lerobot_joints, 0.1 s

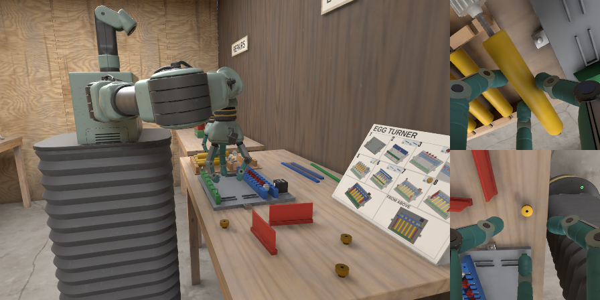R joints 93 68 -86 136 -123 115 62, 338 -298 162, 0 0 -100, -85 53 0, 55, tips 0 -36 147, 31 18 147, -31 18 146. L joints 87 57 -92 121 -127 104 -58, 415 268 96, 0 0 -100, 1 -100 0, 37, tips 0 21 147, 25 -16 147, -24 -16 147. Torso joints 409. Base. Camera 171 -1009 387, 22 95 -21, 97 -23 -2
{"right_j1.pos": 92.5, "right_j2.pos": 67.9, "right_j3.pos": -85.6, "right_j4.pos": 135.8, "right_j5.pos": -122.9, "right_j6.pos": 115.4, "right_j7.pos": 61.6, "right_grip.pos": 39, "right_thumb_x.pos": 0.0, "right_thumb_y.pos": -35.6, "right_thumb_z.pos": 146.8, "right_index_x.pos": 31.0, "right_index_y.pos": 18.2, "right_index_z.pos": 146.6, "right_middle_x.pos": -30.6, "right_middle_y.pos": 17.8, "right_middle_z.pos": 146.4, "left_j1.pos": 86.6, "left_j2.pos": 56.7, "left_j3.pos": -92.4, "left_j4.pos": 120.9, "left_j5.pos": -127.3, "left_j6.pos": 104.3, "left_j7.pos": -57.8, "left_grip.pos": 26, "left_thumb_x.pos": 0.0, "left_thumb_y.pos": 21.2, "left_thumb_z.pos": 146.6, "left_index_x.pos": 24.6, "left_index_y.pos": -15.5, "left_index_z.pos": 146.8, "left_middle_x.pos": -24.2, "left_middle_y.pos": -15.6, "left_middle_z.pos": 147.4, "t1.pos": 408.7, "forward.pos": 0.0, "left.pos": 0.0, "turn_left.pos": 0.0}

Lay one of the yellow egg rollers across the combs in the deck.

{"right_j1.pos": 92.5, "right_j2.pos": 67.9, "right_j3.pos": -85.6, "right_j4.pos": 135.7, "right_j5.pos": -122.9, "right_j6.pos": 115.4, "right_j7.pos": 61.6, "right_grip.pos": 39, "right_thumb_x.pos": 0.0, "right_thumb_y.pos": -35.6, "right_thumb_z.pos": 146.8, "right_index_x.pos": 30.8, "right_index_y.pos": 17.8, "right_index_z.pos": 146.6, "right_middle_x.pos": -30.4, "right_middle_y.pos": 17.8, "right_middle_z.pos": 146.4, "left_j1.pos": 86.0, "left_j2.pos": 47.3, "left_j3.pos": -91.0, "left_j4.pos": 122.3, "left_j5.pos": -128.4, "left_j6.pos": 106.6, "left_j7.pos": -48.2, "left_grip.pos": 15, "left_thumb_x.pos": 0.0, "left_thumb_y.pos": 9.6, "left_thumb_z.pos": 141.7, "left_index_x.pos": 20.9, "left_index_y.pos": -9.0, "left_index_z.pos": 144.9, "left_middle_x.pos": -20.6, "left_middle_y.pos": -8.9, "left_middle_z.pos": 145.8, "t1.pos": 408.6, "forward.pos": 0.0, "left.pos": 0.1, "turn_left.pos": 0.0}
